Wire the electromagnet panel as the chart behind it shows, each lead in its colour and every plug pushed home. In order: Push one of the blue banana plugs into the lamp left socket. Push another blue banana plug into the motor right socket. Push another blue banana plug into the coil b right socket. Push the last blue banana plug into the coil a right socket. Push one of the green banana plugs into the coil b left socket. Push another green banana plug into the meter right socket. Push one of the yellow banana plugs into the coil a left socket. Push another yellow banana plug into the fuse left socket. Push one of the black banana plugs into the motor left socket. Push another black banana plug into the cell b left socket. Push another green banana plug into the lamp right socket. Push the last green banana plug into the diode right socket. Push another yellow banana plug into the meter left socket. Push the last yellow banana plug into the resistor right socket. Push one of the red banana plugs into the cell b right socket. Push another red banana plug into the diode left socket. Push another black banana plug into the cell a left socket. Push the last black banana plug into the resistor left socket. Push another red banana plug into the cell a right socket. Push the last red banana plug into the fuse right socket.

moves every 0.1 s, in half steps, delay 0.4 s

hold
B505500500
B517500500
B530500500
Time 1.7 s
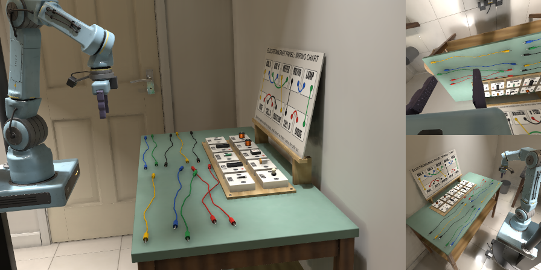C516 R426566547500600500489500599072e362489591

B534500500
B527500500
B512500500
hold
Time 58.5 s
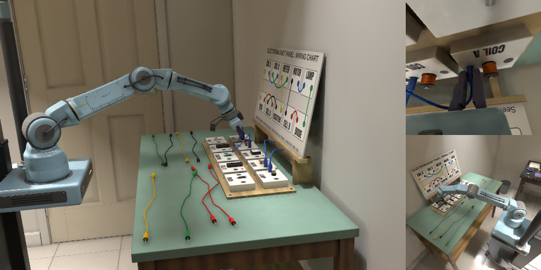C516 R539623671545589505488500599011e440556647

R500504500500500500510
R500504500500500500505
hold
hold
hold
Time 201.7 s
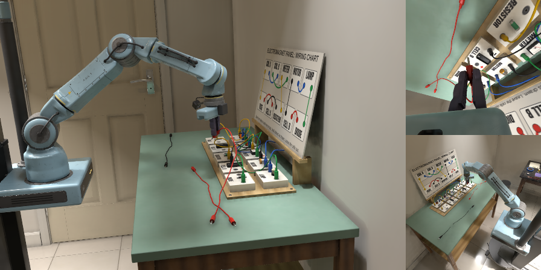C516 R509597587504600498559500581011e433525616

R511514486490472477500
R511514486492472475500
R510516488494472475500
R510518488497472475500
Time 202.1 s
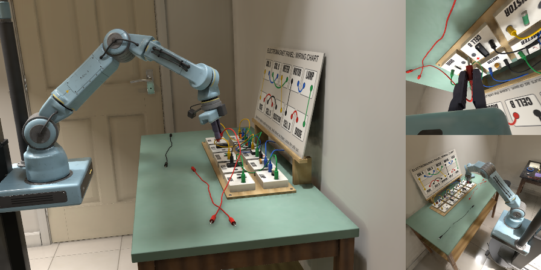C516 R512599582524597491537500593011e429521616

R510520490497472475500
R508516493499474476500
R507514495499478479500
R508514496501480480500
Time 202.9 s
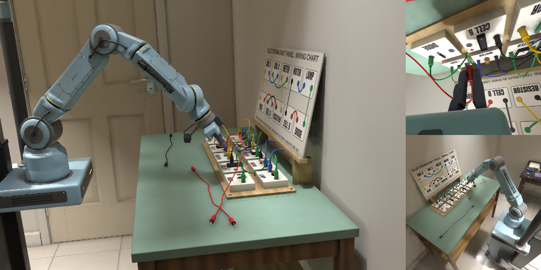C516 R516606578556583500500500600011e424514594

R510518498504486483500
R511522499503492487500
R512530502502498494500
R509526502
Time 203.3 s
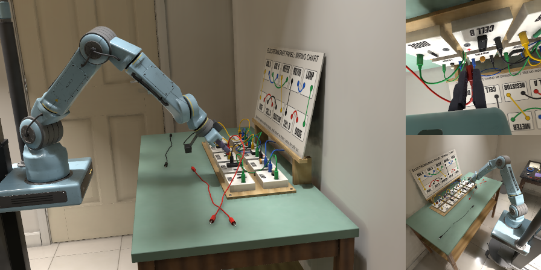C516 R517610577566574510484500599011e422518572

R504518501
hold
hold
R500500500
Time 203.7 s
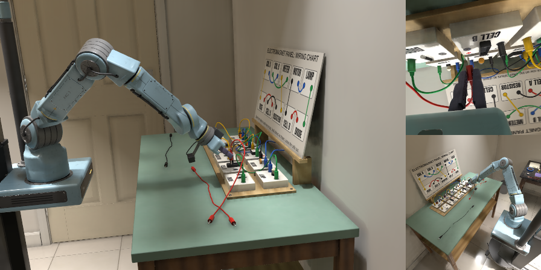C516 R519616577571569515480500598011e422527555

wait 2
R507502501
R514504501
R516506503
R512508502
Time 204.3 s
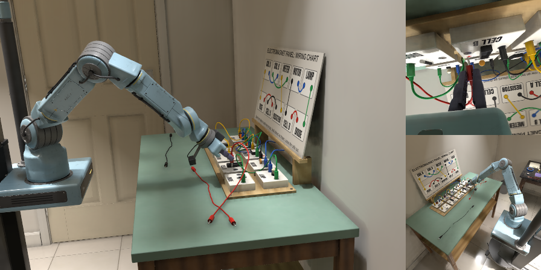C516 R520617577571569515480500598011e423529554

R506510499
R503510500
R501510498
R501510498
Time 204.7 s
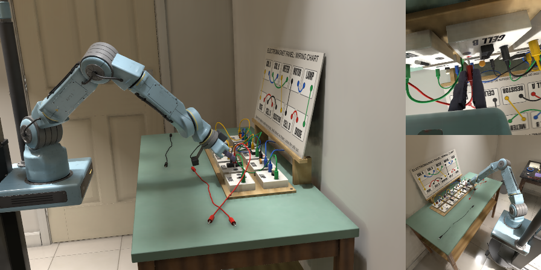C516 R522618578571569515480500598011e425530556

R500510500
R500512500
hold
hold
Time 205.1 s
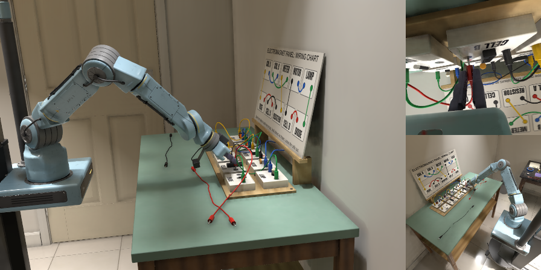C516 R523620577571569515480500598011e426532555

R502516501
R502526501
R503530500
R503534500
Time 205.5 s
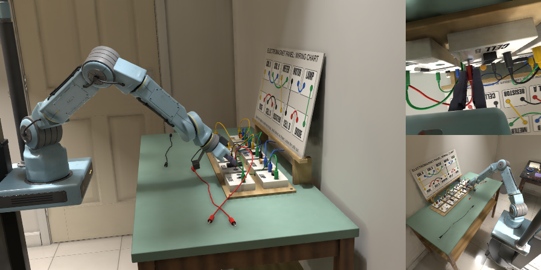C516 R523621577571569515480500598011e426533554

R503530500502500501500
R503528500
hold
R503526500
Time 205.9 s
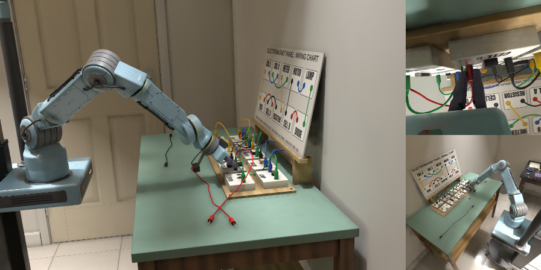C516 R523624577572568515480500598011e427536553

R503516500
R503506500
hold
R502504501
hold
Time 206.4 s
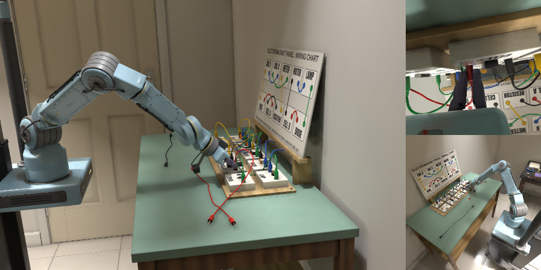C516 R523624577573567515480501598011e427537551

hold
R500504500500500500510
R500504500500500500505
R501502498
hold
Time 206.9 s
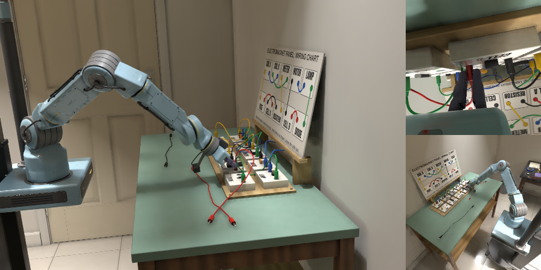C516 R523624577571568515480500598011e427536552

hold
hold
R488488498500500503500
R474478497499500507500
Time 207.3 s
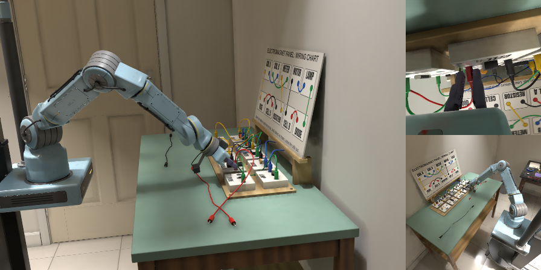C516 R523624578571568515480500598016e427536552

R467472499497500513500
R470476499495498522500
R473472499494498526500
R474468497494496526500
R473466496493492528505
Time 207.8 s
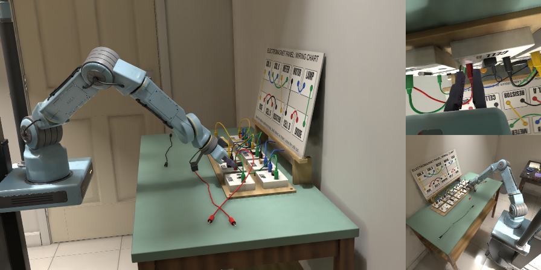C516 R520622577570570515480500598016e425532554

R472466493492486529500
R473466491490480531500
R474466487490478531500
R474464484489478530500
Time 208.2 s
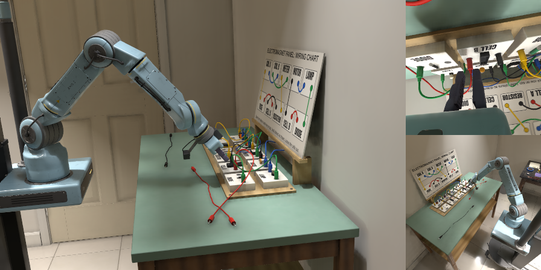C516 R514616577557581513478500598016e424520574

R474466481486478530500
R478468480486476530500
R482472475486476530500
R481474469485478529500
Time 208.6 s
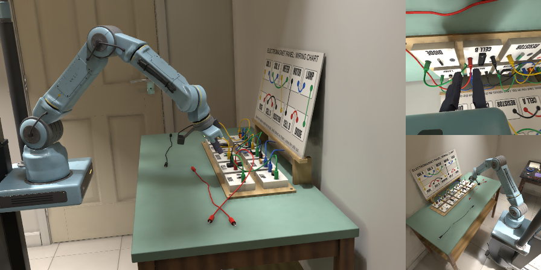C516 R508608575536592513466500594021e424516586

R482478465483478527500
R484480459483478525500
R485486452481478526500
R486492447480476525500
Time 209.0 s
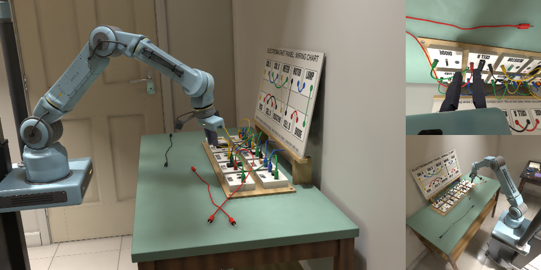C516 R503600570514599508451500587021e425516589

R488500444480476522500
R489504437478478524500
R490510433477478522500
R493518430476478520500
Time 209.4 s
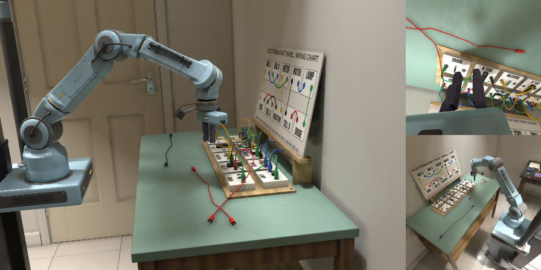C516 R499596561494600495438500578021e429520589

R492526424476478520500
R496532419475478518500
R495538417473478517500
R494542418472478516500
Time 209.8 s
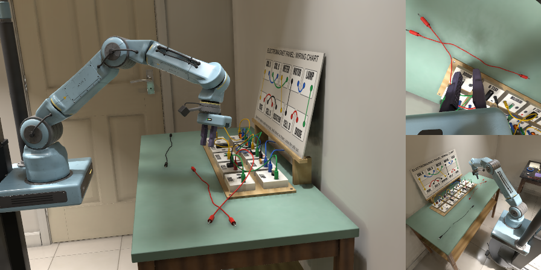C516 R497596548480595477425500566021e434526588

R494548418473478514500
R497552421473478514500
R498556423472478513500
R498558429471476510500
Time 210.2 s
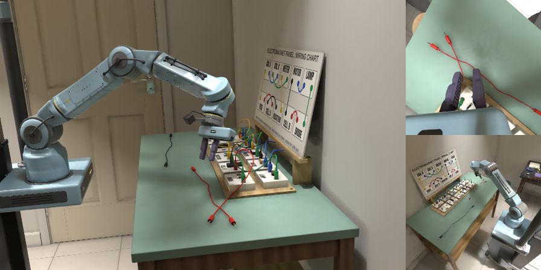C516 R496602531473586456415500553021e440534586

R498552442474480507500
R498546455478484505500
R499540466486488504500
R499534476493494502500
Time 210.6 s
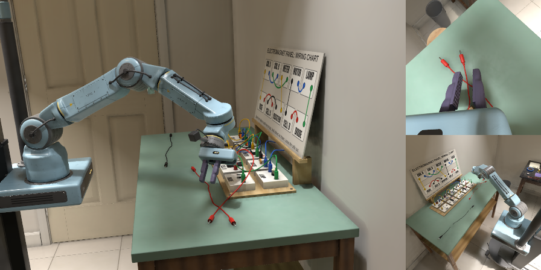C516 R496613514472571435408499539021e445544584

R500524487
R501514496
R500506500
hold
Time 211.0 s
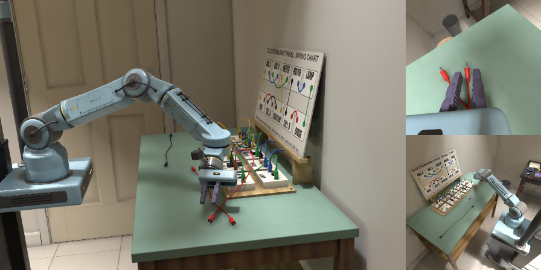C516 R495623503478559422404500527021e449553584

R500500500
hold
hold
hold
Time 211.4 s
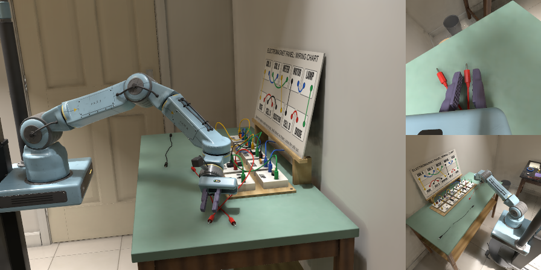C516 R495627501478558421404500526021e450556583

R508506496498502499496
R514512496
R511518496500502500500
R504516498
R503514500
R503514500
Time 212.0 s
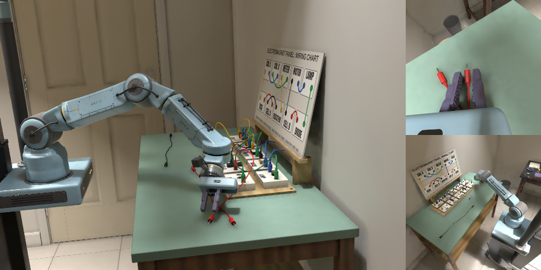C516 R496627501478558421404500527018e450557583

R503514500
R500510500
hold
hold
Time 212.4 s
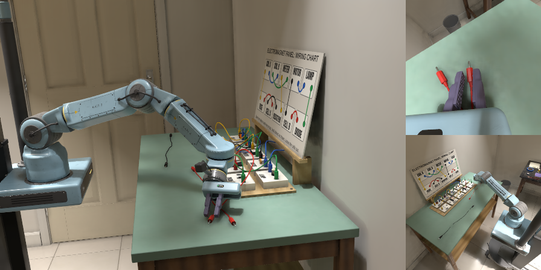C516 R498630501478557421404500528017e451561582

R500502500500500500483
hold
hold
hold
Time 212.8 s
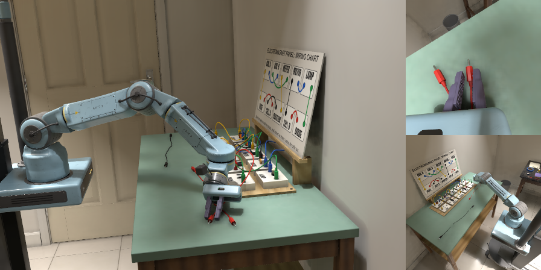C516 R498632501478557421404500528017e451563581

hold
hold
hold
hold
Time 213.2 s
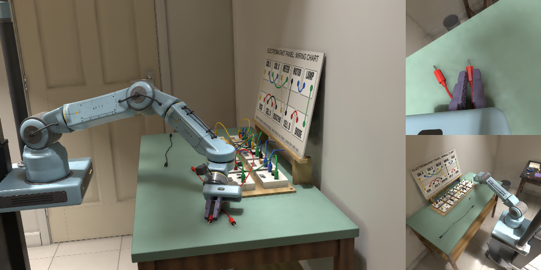C516 R498632501478557421404501527011e451563582

R501490506504504498500
R501476514510508498500
R504466521515512494500
R504468524521516494500
R505462532525522492500
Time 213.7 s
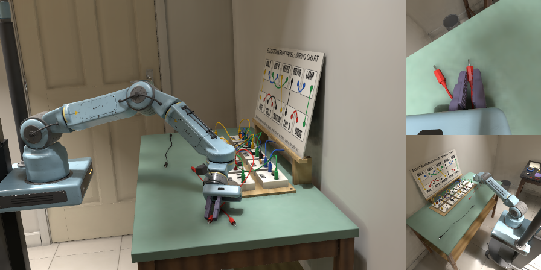C516 R498632501478557421404501527011e451563582

R506458541527524489500
R508454550527524486500
R508454553527524486500
R512454556525524485500
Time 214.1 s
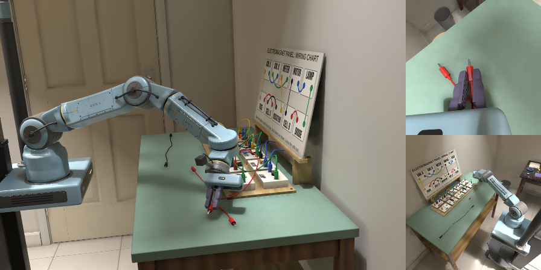C516 R499625505473568432407500537011e450558579

R513456560525524485500
R514458563525524482500
R514460563524526480500
R514462563524526480500
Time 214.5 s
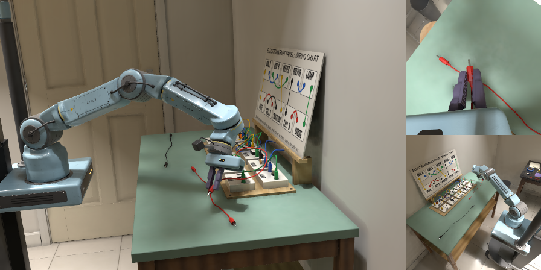C516 R500616516470583452415501553011e446551577

R515466561522524479500
R516470559520524478500
R516474559519524477500
R517480555519524477500
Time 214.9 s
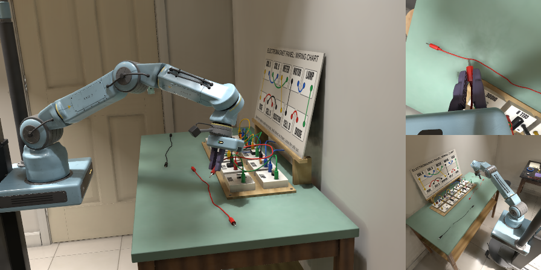C516 R503607530476593473427501568011e443544577

R517484552517524475500
R518490551517524475500
R518494548516524474500
R519498541514524473500
